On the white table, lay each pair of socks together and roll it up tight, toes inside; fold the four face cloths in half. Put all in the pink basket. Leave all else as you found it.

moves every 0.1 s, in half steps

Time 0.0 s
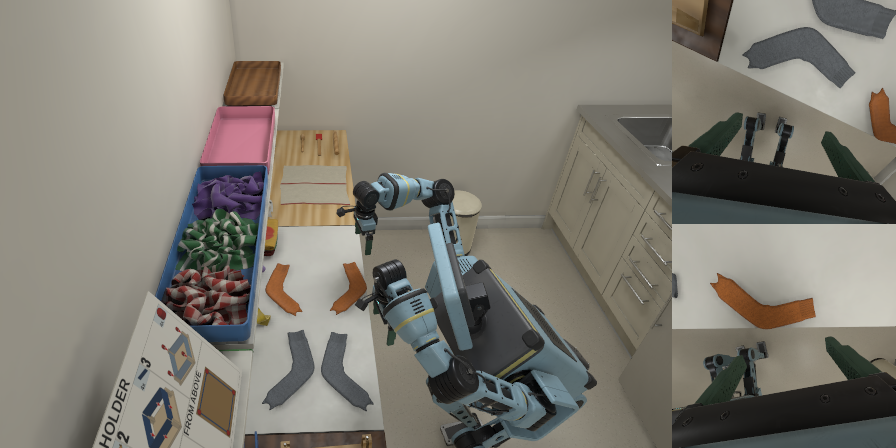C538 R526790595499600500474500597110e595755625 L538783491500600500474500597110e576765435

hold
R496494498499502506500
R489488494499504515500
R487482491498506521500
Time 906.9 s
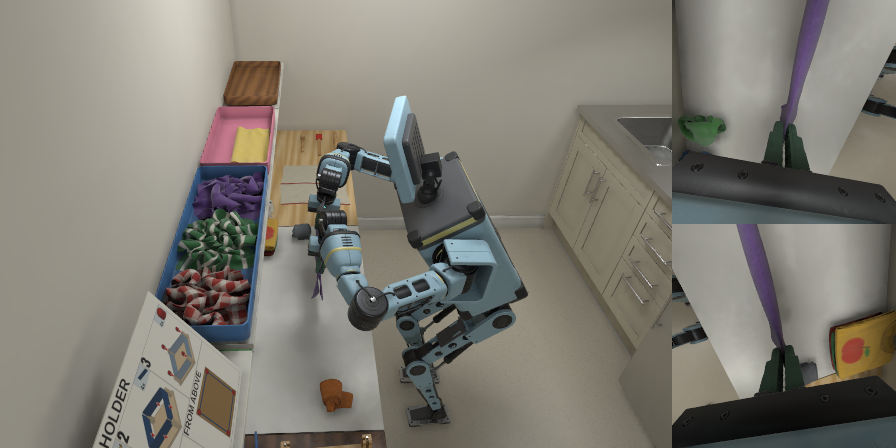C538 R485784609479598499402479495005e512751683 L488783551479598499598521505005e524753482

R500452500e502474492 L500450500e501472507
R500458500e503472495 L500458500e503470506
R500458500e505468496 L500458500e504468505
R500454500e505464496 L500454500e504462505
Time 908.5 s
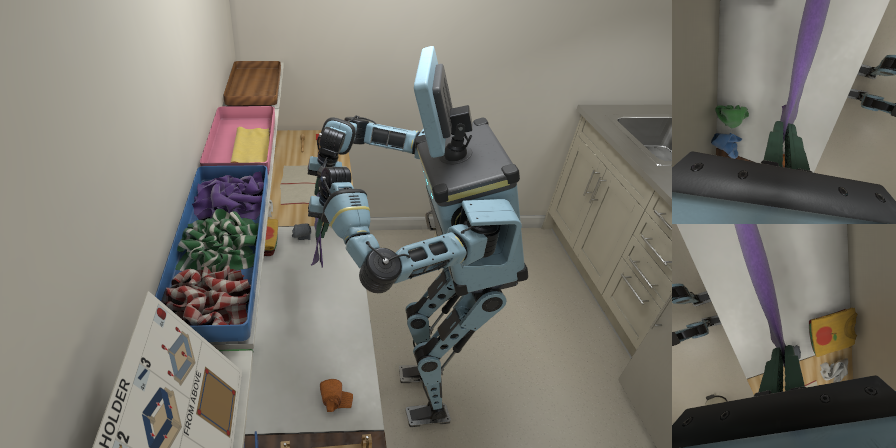C538 R485745609477597499403477495005e520719679 L488744552478597499597523505005e531720487

R500466500e524464493 L500464500e522462510
R500472500499500497500e525468491 L498472499e526466511
R500482500e531472489 L498482499501500498500e529470513
R498498499501500498500e521490491 L497496501e520490513
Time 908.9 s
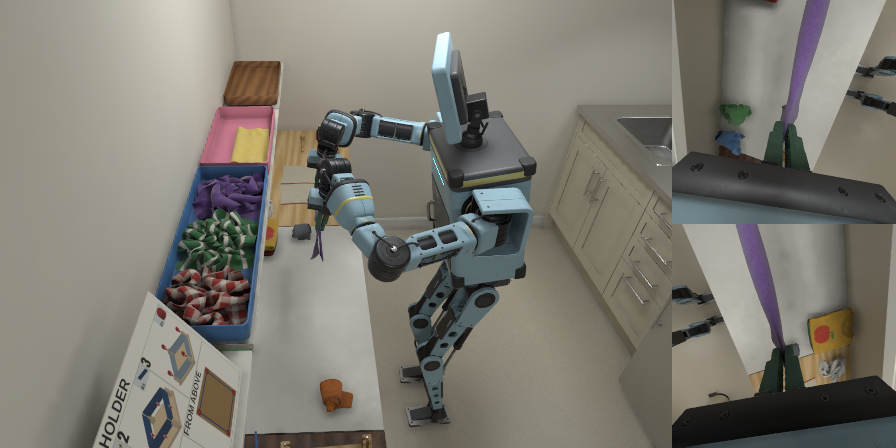C538 R485739609478598499403478495005e525712677 L488738551478598499597522505005e536713490

R497508501501500498500e506508492 L497506501499500497500e506506510
L498514499
hold
hold
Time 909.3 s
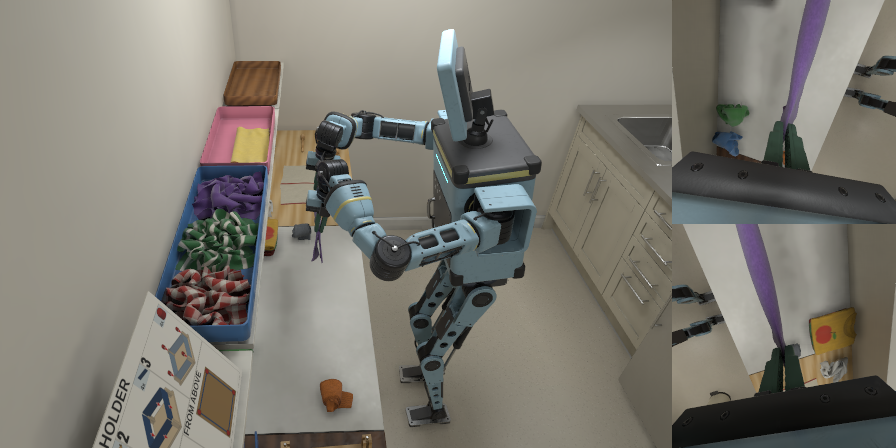C538 R485740609479598499402479495005e526713676 L487740552480598499598520505005e537714491

hold
R500498500500500500500
R500498500
hold
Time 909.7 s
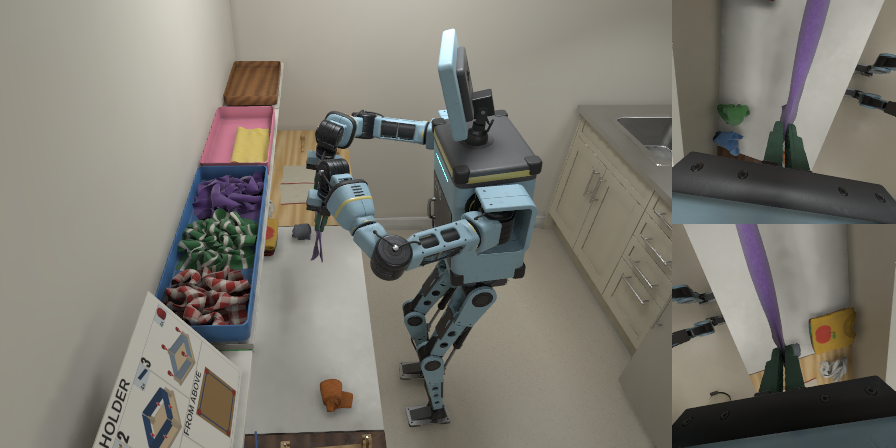C538 R485740609479598500402479495005e526713676 L488740552480598499598520505005e537714491

hold
B500497500
B501494500
B502490500
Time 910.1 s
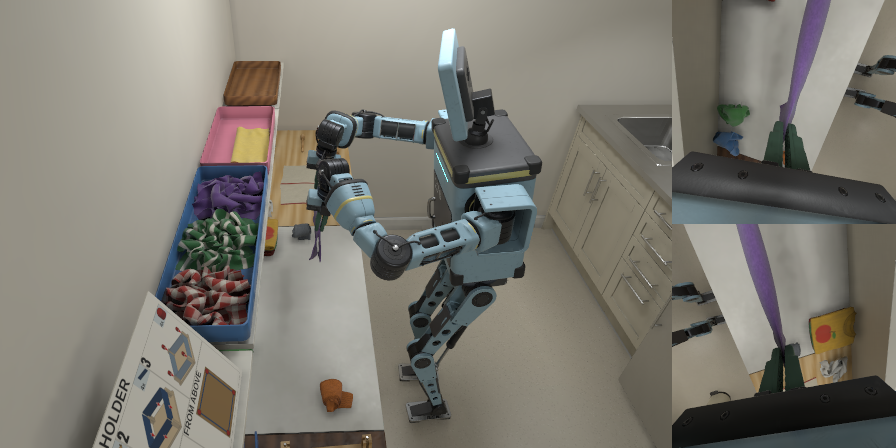C538 R485740609479598500402479495005e526713677 L488739552480598499598520505005e537714492

B503486500
B503482500
B503479500
B504476500
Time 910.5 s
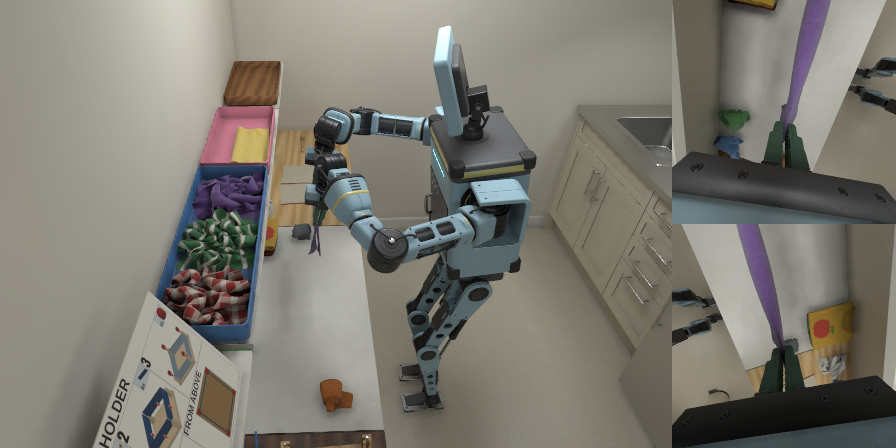C538 R483740617479598500402479495005e524713684 L486740560480598499598520505005e535714500

B505474500
B505471500
B505468500
B506466500
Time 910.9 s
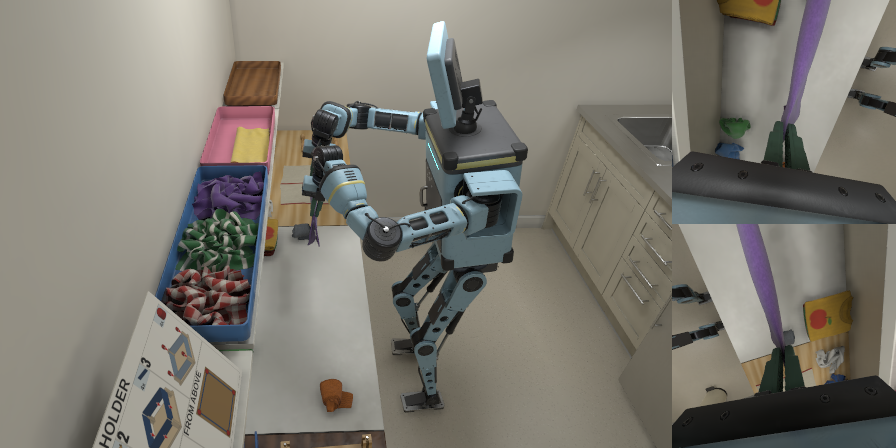C538 R480740629479598500402479495005e522713697 L483740572480598499598520505005e532714512

B506465500
B506464500
B507462500
B507462500
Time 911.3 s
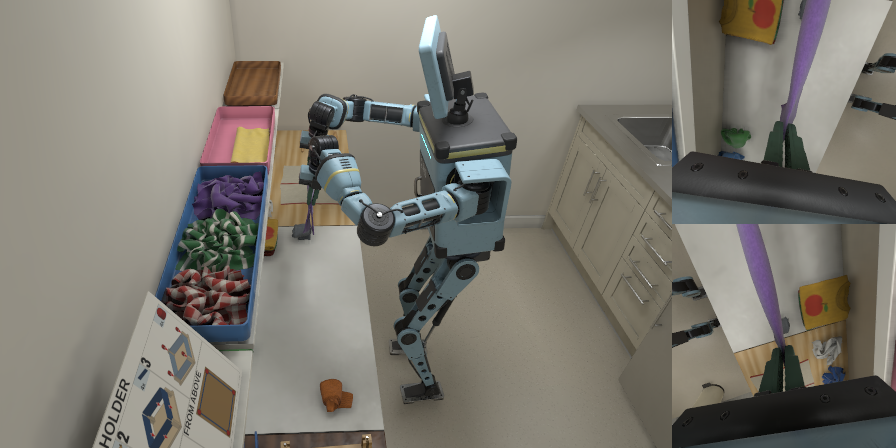C538 R477740645479598500402479495005e518713712 L479739588480598499598520505005e529714528

B507461500
B506461500
B506462500
B506463500
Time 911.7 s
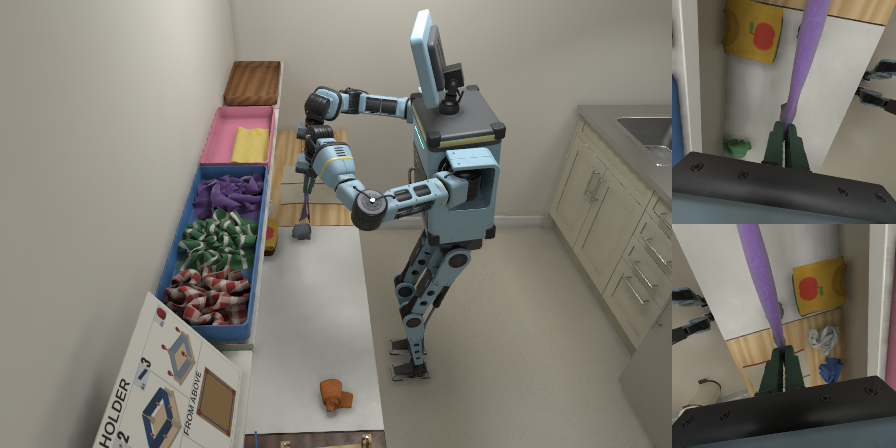C538 R473740662479598499402479495005e514713729 L476739605480598499598520505005e525714544

B507465500
B506466500
B506468500
B505470500
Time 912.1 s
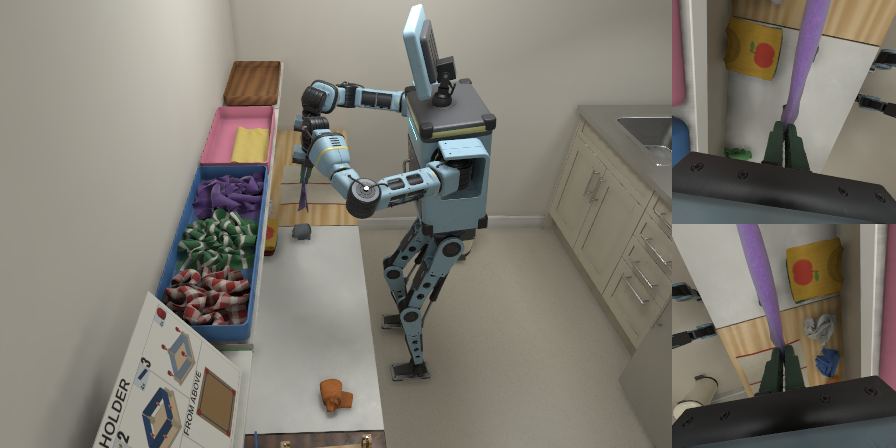C538 R469740677479598499402479495005e511713744 L472739620480598499598520505005e521714559

B505473500
B504475500
B504478500
B503482500
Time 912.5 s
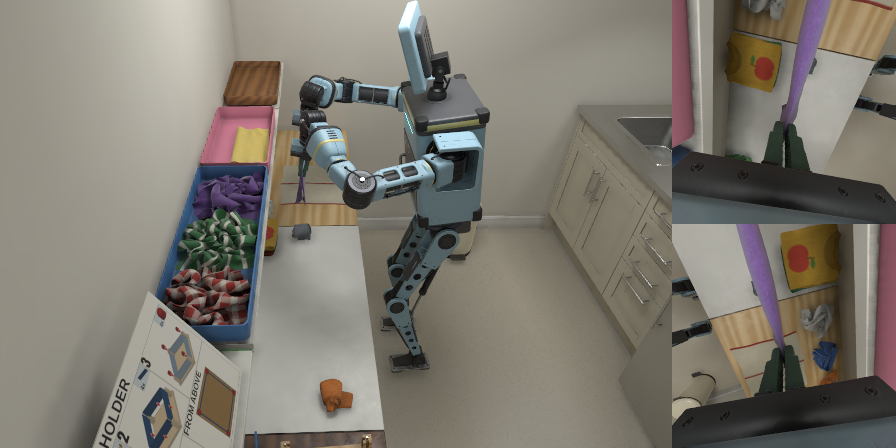C538 R467740688479598499402479495005e508713755 L469739630480598499598520505005e519714570

B502486500
B502489500
B501493500
B501496500
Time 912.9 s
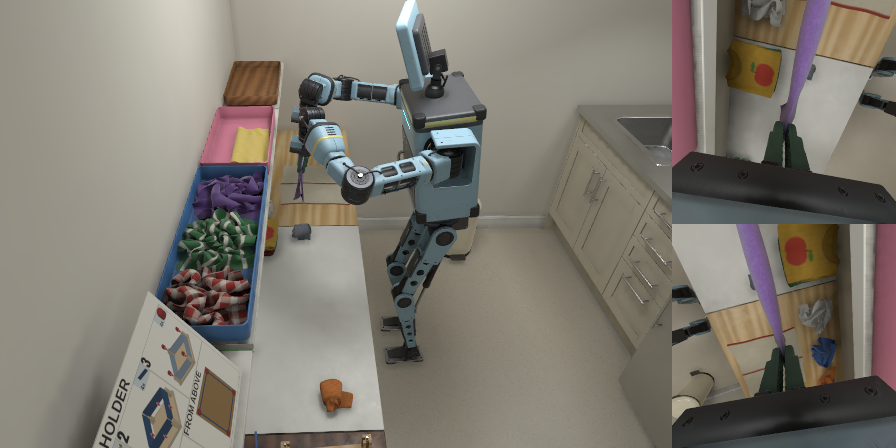C538 R466740693479598499402479495005e507713760 L468739635480598499598520505005e518714575

hold
hold
hold
hold
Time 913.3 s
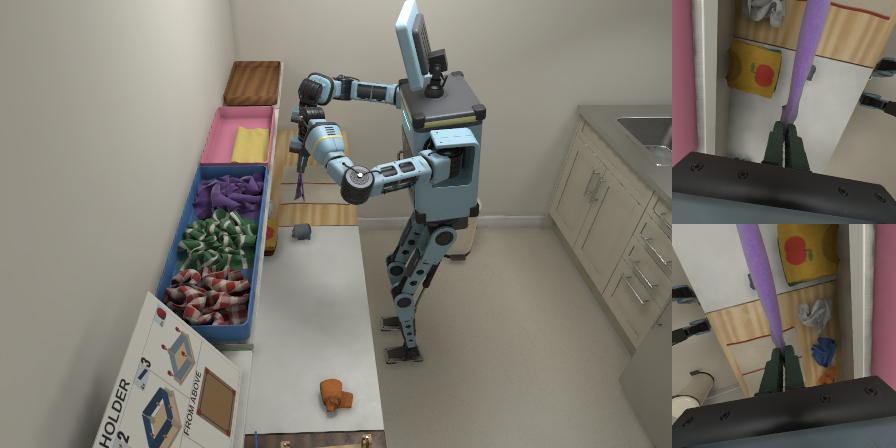C538 R466740693479598500402479495005e507713760 L468739635480598499598520505005e518714575

hold
hold
hold
hold
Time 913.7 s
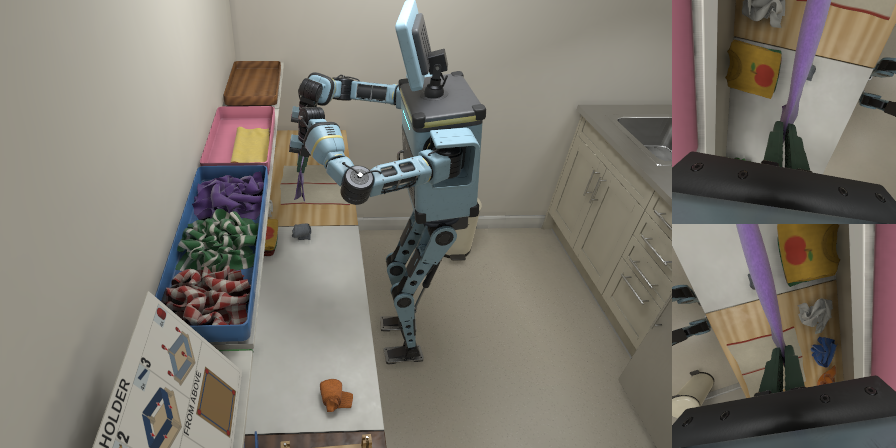C538 R466740693479598499402479495005e507713760 L468739636480598499598520505005e518714575

hold
hold
hold
R502486501500500504500e502482505 L501488503500500504500e502482496
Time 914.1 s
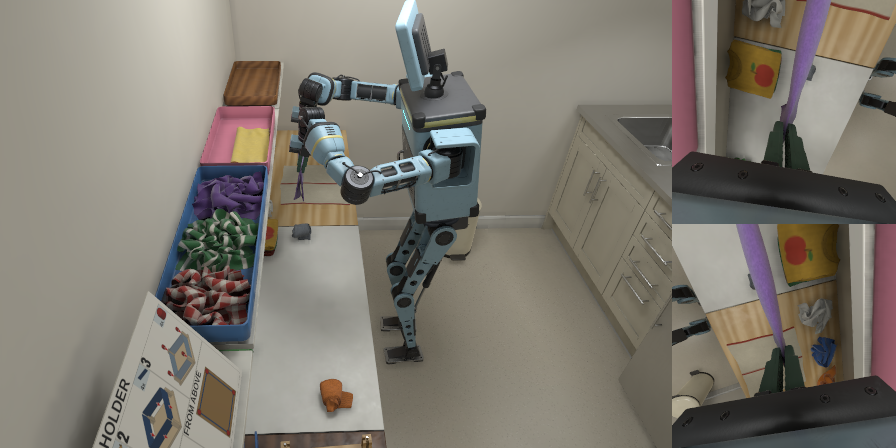C538 R466740693479598499402479495005e507713760 L468739636480598499598520505005e518714575

R501472503501500507500e504462514 L501472503501500507500e503462490
R502456505499500511500e507448517 L503454504501500512500e506450489
R503450506498500512500e508450518 L504450505500500513500e506448492
R503442506499500515500e510454515 L503444506499500515500e508442493
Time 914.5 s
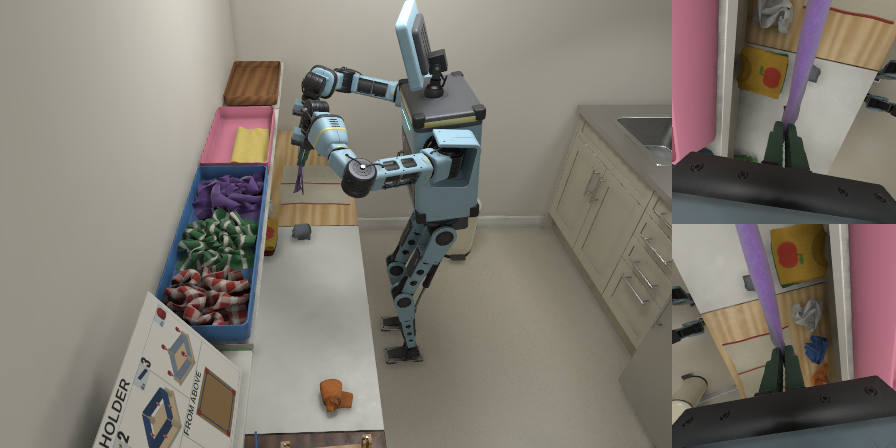C538 R466731694472596499404472495005e508704763 L469731637472596498596528505005e519704573

R502442505499500515500e511454513 L502444505500500513500e510444494
R502442505499500515500e513452514 L502444505500500513500e508456498
R502444505500500513500e512458511 L502442505500500516500e506466501
R503444506500500513500 L502442508500500516500
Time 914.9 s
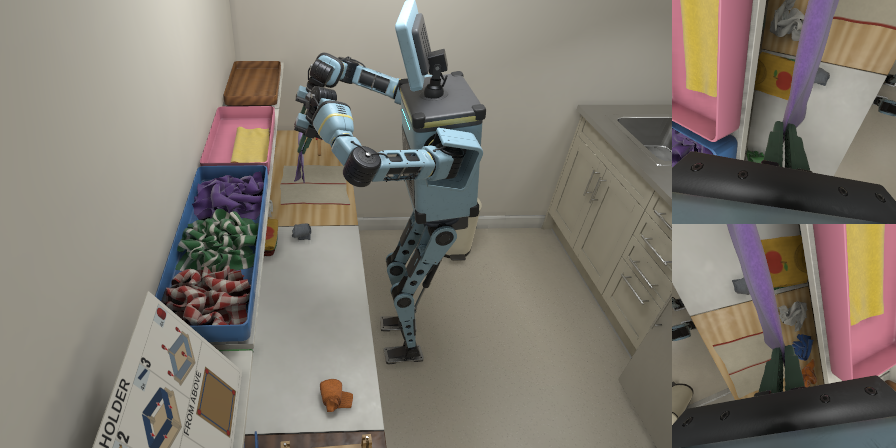C538 R466719695461592498408461496005e511694766 L469719638461592498592539505005e520694573

R503442506499500515500 L503442506499500515500
R500442504499500515500 L499444506499502515500
R497442505500500516500 L497444505499500515500
R494444503500500516500 L492444502500500516500
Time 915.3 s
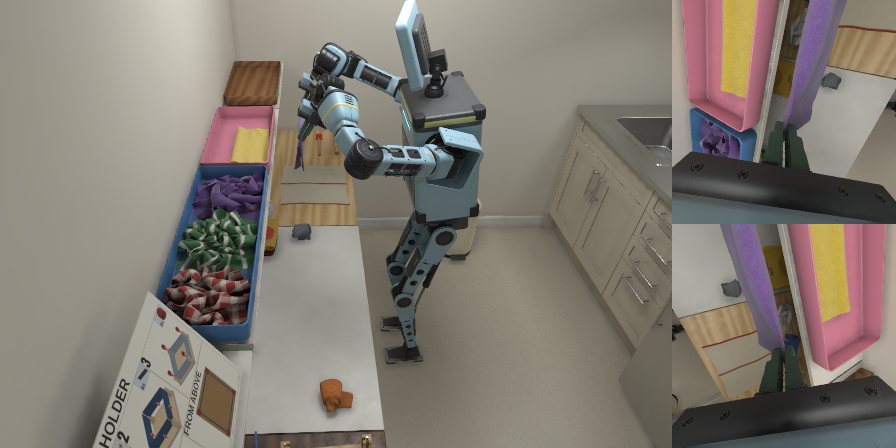C538 R467706696451587498413451496005e513688767 L469706639451587497587549504005e521689574

R490444502499500518500 L488442501499500518500
R484442500499500518500 L484442500499500518500
R482442499499500518500 L484442500499500518500
R482442499499500520500 L482444499499500520500
